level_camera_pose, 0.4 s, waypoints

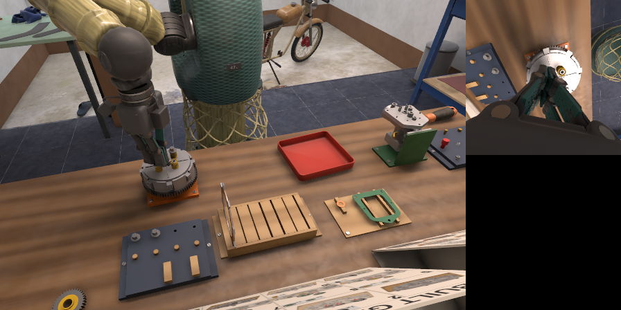R -188 417 490, 0 100 0, 33 0 94, 0. Base. Camera 529, -3 65 76, 100 4 0
R453604372500600500533500594000 B500500500

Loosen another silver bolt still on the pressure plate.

R453604373500600501449500586000
